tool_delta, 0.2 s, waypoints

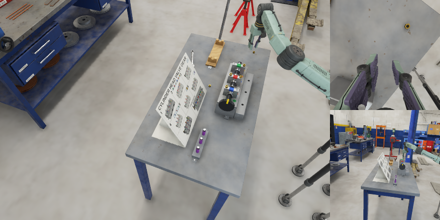R 549 980 1252, 0 100 -1, 99 0 14, 28. Base. Camera 1107, -2 80 60, 100 3 0

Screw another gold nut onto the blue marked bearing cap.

R538536524500500460500 B500500500
